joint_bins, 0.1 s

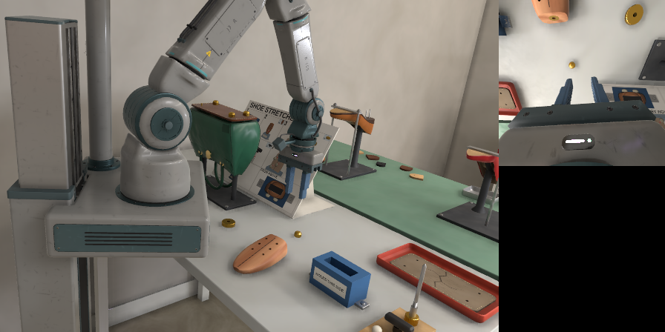R joints -22 31 5 126 -5 23 -8, 420 175 121, 0 1 -100, -62 78 0, 36. Torso joints 555. Base. Camera 104 -886 555, 16 93 -32, 99 -14 9

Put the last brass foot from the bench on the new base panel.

133 139 129 126 117 120 113 82 128 128 128 128
